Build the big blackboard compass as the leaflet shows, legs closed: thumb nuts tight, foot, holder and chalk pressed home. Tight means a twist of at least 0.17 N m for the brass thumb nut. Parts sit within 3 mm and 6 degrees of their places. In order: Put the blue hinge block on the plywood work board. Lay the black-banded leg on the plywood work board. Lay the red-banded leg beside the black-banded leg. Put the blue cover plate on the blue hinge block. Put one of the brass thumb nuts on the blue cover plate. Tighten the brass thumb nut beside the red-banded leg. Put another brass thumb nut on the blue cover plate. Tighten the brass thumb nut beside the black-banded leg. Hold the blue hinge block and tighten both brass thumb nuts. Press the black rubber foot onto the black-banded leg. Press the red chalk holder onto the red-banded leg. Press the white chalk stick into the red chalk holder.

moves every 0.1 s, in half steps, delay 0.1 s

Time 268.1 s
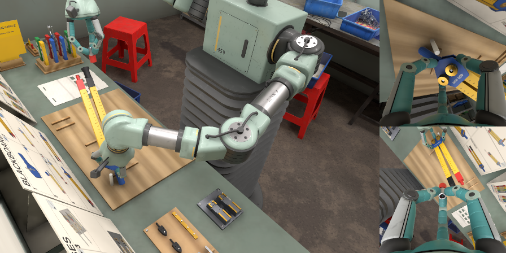C542 R436613453521592468415534541008t500487644i511506643m490506643e437576539 L462680401483593532401484495050t500539646i517489645m466479646e543623380

R428534542454498468500
R427534541454498468500
R435534535456500472500
R446534525463500476500
R469534509471500482500
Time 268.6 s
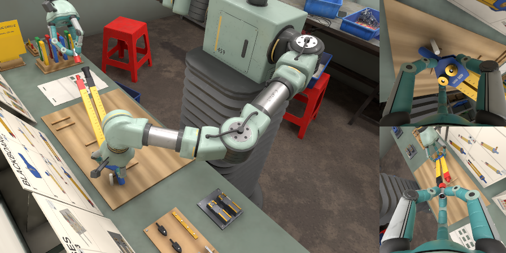C542 R423620459538573443424560526008t500487644i511506643m490506643e436590552 L462680401483593532401484495050t500539646i517489645m466479646e543623380

R491534492483500489500
R510530480
R516522479
R515512484
hold
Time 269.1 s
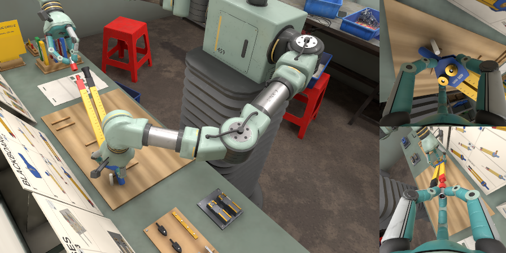C542 R421627457542564436428567520008t500487644i511506643m490506643e436597553 L462680401483593532401484495050t500539646i517489645m466479646e543623379

hold
hold
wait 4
R507496500
Ri480490487m518488487
hold
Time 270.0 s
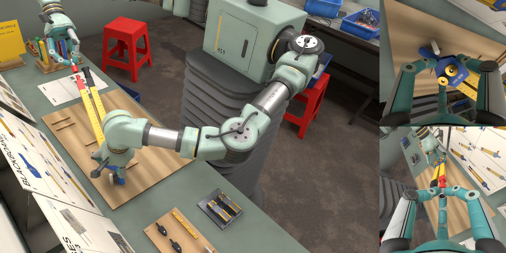C542 R422627457542564436428567520008t500487644i511506643m490506643e436598553 L462680401483593532401484495050t500539646i517489645m466479646e543623380

R506496499
hold
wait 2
R503498499497500498500
R504502498495498497500
R502506497494498494500
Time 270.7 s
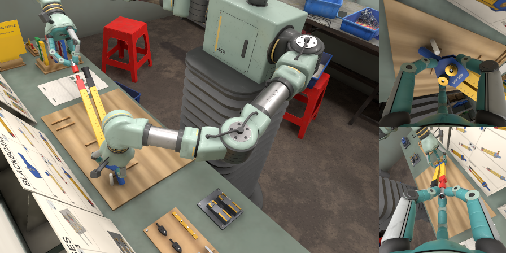C542 R422627456542564436428567520008t500486644i510506643m490505643e436598553 L462680401483593532401484495050t500539646i517489645m466479646e543623380

R506506494
R508506491
R511506490
R511506490
R510506492
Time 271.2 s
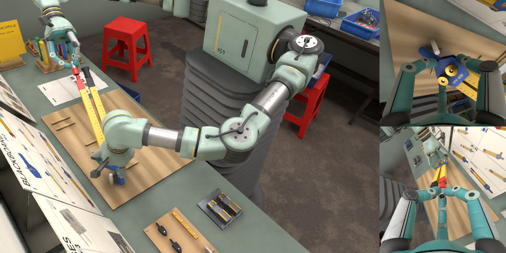C542 R422629455545561435430569517008t500486644i510506643m490505643e435599552 L462680401483593532401484495050t500539646i517489645m466479646e543623380

R509504494i482489487m519490487
hold
hold
hold
hold
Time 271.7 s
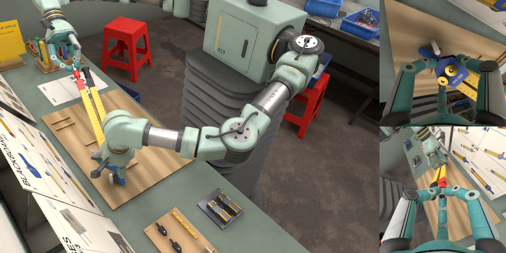C542 R423630454544561435430569517008t500486644i510506643m490505643e435600552 L462680401483593532401484495050t500538646i518489645m466479646e543623379

R507500497
R509502494
R510506492
R511506490
R512508489
R512508489
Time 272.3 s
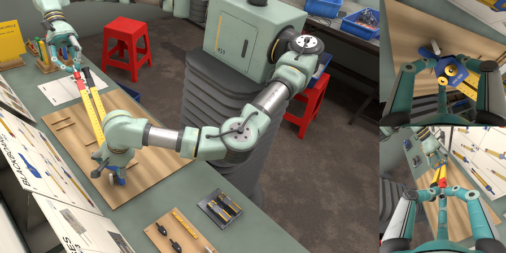C542 R424631453544561435430569518008t500486644i510506643m490505643e435601551 L462680401483593532401484495051t500538646i518488645m466478646e543623379

R512508489
R513510487
R514512485
R517512485
R504496500500500500500 L503496499502500501500
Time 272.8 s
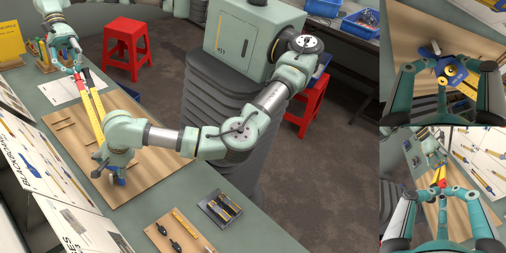C542 R424632452544561434430569518008t500486644i510506643m490505643e435601551 L462680400483593532401484495051t500538646i518488645m466478646e543623379

hold
hold
hold
hold
hold
hold
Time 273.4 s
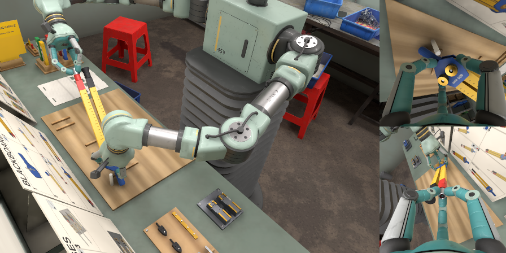C542 R424632452544561434430569517008t500486644i510506643m490505643e435601551 L462680400483593532401484495050t500538646i517489645m466479646e543623380

R503494502
hold
R502494504
R501492506
R501490506
R500490507
R504498500 L504496500
hold
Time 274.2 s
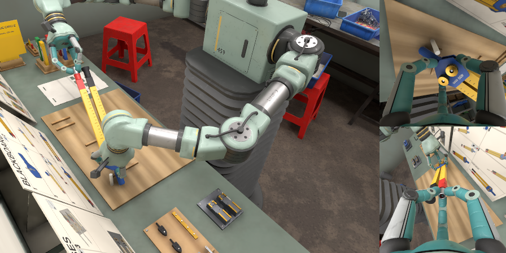C542 R424631452544561434430569517008t500486644i510506643m490505643e435601551 L462680401483593532401484495050t500538646i517489645m466479646e543623380

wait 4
Rt500511495i486493492m514492492
Rt500503499i496498498m504497498
Rt500499500i501500500m499500500
Rt500499500i501501500m499501500
R503496499t500499499
hold
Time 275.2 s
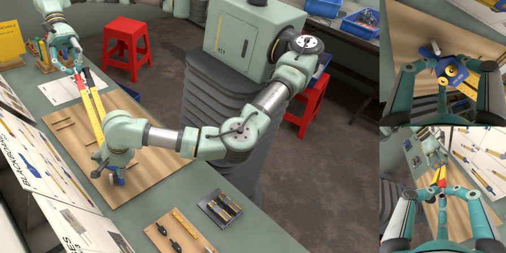C542 R424632452544561434430569518013t500484644i512507644m488507644e435601551 L462680400483593532401484495050t500538646i517489645m466479646e543623379

R502494501
R500490507
R496482514m501500499
R488472526i500499499
R484464533
R484466533
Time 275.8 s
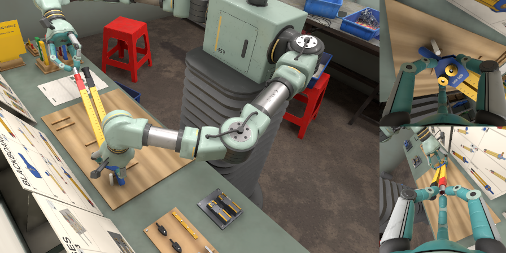C542 R422628456544561434430569517012t500484644i512507643m489507643e436600553 L462680400483593532401484495050t500538646i517489645m466479646e543623380

R488472523t500498501i503502501m496502501
Rt500497502i504503503m494503503
R500490504t500496502i505503503
Rm496502502
R504496500i502502501
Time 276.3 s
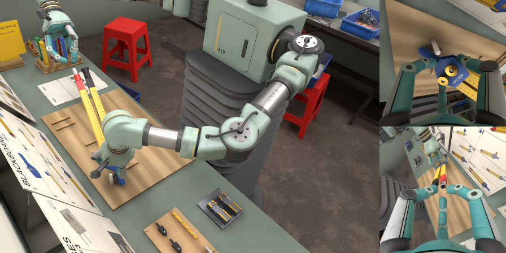C542 R420625459544561434430569518022t500480646i516509646m484509646e436598554 L462680400483593532401484495050t500538646i517489645m466479646e543623380

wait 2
L504490500
L503484499
L504472500
L507458504
L519452519502498501500
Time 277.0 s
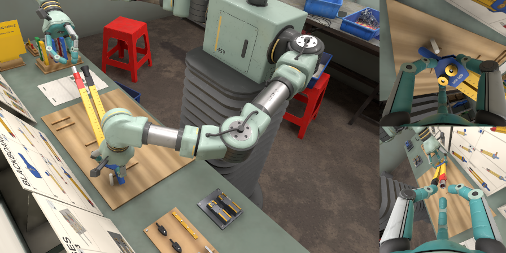C542 R420625459544561434430569518024t500480646i517510646m483510646e436598554 L462678401483593532401484495050t500538646i517489645m466479646e543622379

L531456536502494501500
L550472560502492501500
L565488581499490502500
Rt500498501 L572496595499488502500
L576498605499488502500
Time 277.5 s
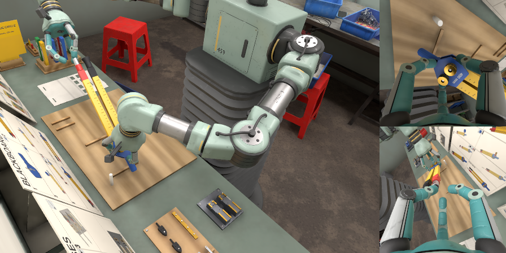C542 R420625459544561434430569517023t500481645i517510646m483510646e436598554 L470673410482594530402485489051t500538646i518487645m465479646e548622375

Rt500496502 L576500605499488502500i496506498
L576500605499490502500e514536504
Rt500496502 L569506593498492503500m520512494
Rt500497502 L558512577498494503500
L541518552
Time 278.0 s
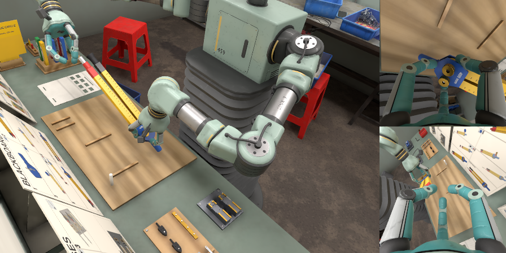C542 R420625459544561434430569517025t500478647i517510646m483510646e436598554 L485674430479594527403484480051t500537646i517489645m462480646e554628374

Rt500501499 L524524529501498503500i494501498
Rt500502499 L511524512
L505520503
L503510499502500501500
Lt500489497i493500498
